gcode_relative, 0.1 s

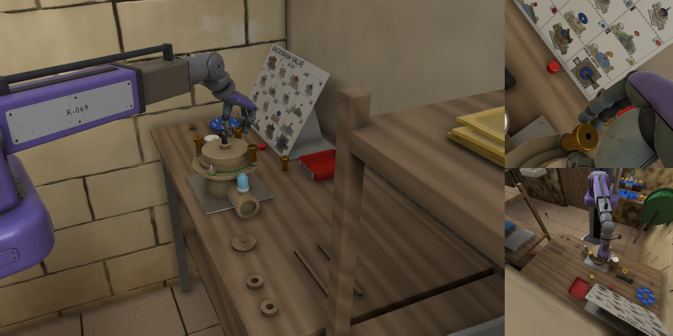R 715 200 147, -10 -2 -99, 99 9 -10, 34, tips 15 23 122, 24 72 123, 6 72 123, -8 31 75, -18 32 67. Base. Camera 89 -831 694, 48 73 -49, 83 -56 -4

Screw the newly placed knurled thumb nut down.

G91 G1 X0.2 Y0.1 Z0.6 A0.1 B0.0 C12.5 S33.5
M100 (ring) -0.1 0.0 1.0
